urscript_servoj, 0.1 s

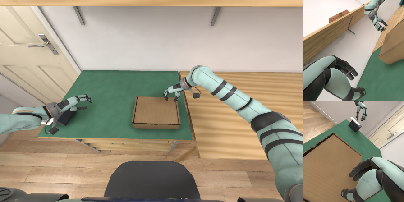R joints 53 45 -41 97 108 -83 -4, 485 -102 136, -5 1 -100, 22 97 0, 30, tips 13 18 104, 18 60 105, 3 61 105. L joints 24 105 -56 119 50 28 8, 425 339 165, 48 -30 -82, -57 61 -55, 29, tips 13 -19 104, 17 -60 105, 3 -61 105. Torso joints 254. Base. Camera 130 3 592, 60 1 -80, 2 -100 0
servoj([0.9275, 0.7925, -0.7140, 1.7008, 1.8817, -1.4434, -0.0699]) # right
rq_move(160) # right
set_thumb([0.013, 0.018, 0.104]) # right
set_index([0.018, 0.060, 0.105]) # right
set_middle([0.003, 0.061, 0.105]) # right
servoj([0.4236, 1.8288, -0.9808, 2.0713, 0.8708, 0.4879, 0.1325]) # left
rq_move(162) # left
set_thumb([0.013, -0.019, 0.104]) # left
set_index([0.017, -0.060, 0.105]) # left
set_middle([0.003, -0.061, 0.105]) # left
set_torso([0.254])
set_base([0.000, 0.000, 0.0000])

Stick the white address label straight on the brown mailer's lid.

servoj([0.9572, 0.7671, -0.7064, 1.6053, 1.9575, -1.5013, -0.2443]) # right
rq_move(159) # right
set_thumb([0.013, 0.017, 0.104]) # right
set_middle([0.003, 0.061, 0.106]) # right
servoj([0.2752, 1.8957, -1.0220, 2.0351, 0.9632, 0.7624, -0.0922]) # left
rq_move(161) # left
set_thumb([0.013, -0.018, 0.104]) # left
set_index([0.017, -0.061, 0.105]) # left
